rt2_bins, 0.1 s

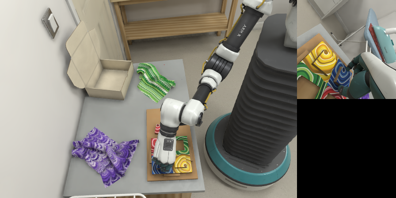R 572 -362 837, 15 -30 -94, 89 45 0, 25, tips 14 20 124, 15 74 126, 6 45 63, -10 43 56, -22 42 51. Base. Camera 820 -206 1602, -51 -35 -78, -44 89 -11

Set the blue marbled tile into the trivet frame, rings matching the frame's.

0 128 128 128 128 128 128 195 127 122 129 127 134 129 128 128 128 128 128 128 128 128 128 128 128 128
